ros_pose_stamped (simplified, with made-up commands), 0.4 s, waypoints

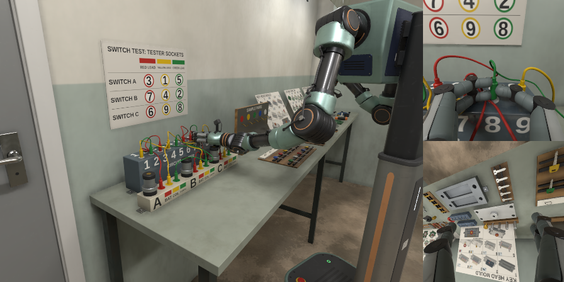R 426 -294 224, 42 -15 -89, -5 98 -19, 126, tips 0 -75 146, 12 74 147, -12 74 147. L 522 484 146, 93 36 0, 36 -93 -4, 4, tips 0 11 129, 12 -10 131, -12 -10 130. Base. Camera -403 1021 420, 80 -54 -28, -56 -83 1
right_pose: {position: {x: 0.4256, y: -0.2944, z: 0.2241}, orientation: {x: -0.048, y: 0.972, z: -0.089, w: 0.213}}
right_gripper: {position: 0.1261}
right_thumb: {thumb_x: 0.0000, thumb_y: -0.0749, thumb_z: 0.1456}
right_index: {index_x: 0.0115, index_y: 0.0737, index_z: 0.1467}
right_middle: {middle_x: -0.0115, middle_y: 0.0737, middle_z: 0.1467}
left_pose: {position: {x: 0.5222, y: 0.4842, z: 0.1465}, orientation: {x: -0.696, y: -0.115, z: -0.694, w: 0.143}}
left_gripper: {position: 0.0040}
left_thumb: {thumb_x: 0.0000, thumb_y: 0.0113, thumb_z: 0.1289}
left_index: {index_x: 0.0115, index_y: -0.0097, index_z: 0.1306}
left_middle: {middle_x: -0.0115, middle_y: -0.0098, middle_z: 0.1304}
base: {forward: 0.0000, left: 0.0000, turn_left: 0.000}

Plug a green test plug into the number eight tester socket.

right_pose: {position: {x: 0.4258, y: -0.2942, z: 0.2237}, orientation: {x: -0.048, y: 0.972, z: -0.089, w: 0.212}}
right_index: {index_x: 0.0115, index_y: 0.0736, index_z: 0.1467}
right_middle: {middle_x: -0.0115, middle_y: 0.0736, middle_z: 0.1467}
left_pose: {position: {x: 0.5192, y: 0.4836, z: 0.1250}, orientation: {x: -0.701, y: -0.119, z: -0.689, w: 0.139}}
left_gripper: {position: 0.0000}
left_thumb: {thumb_x: 0.0000, thumb_y: -0.0034, thumb_z: 0.1189}
left_index: {index_x: 0.0115, index_y: 0.0043, index_z: 0.1224}
left_middle: {middle_x: -0.0115, middle_y: 0.0037, middle_z: 0.1224}
base: {forward: -0.0001, left: 0.0002, turn_left: 0.000}
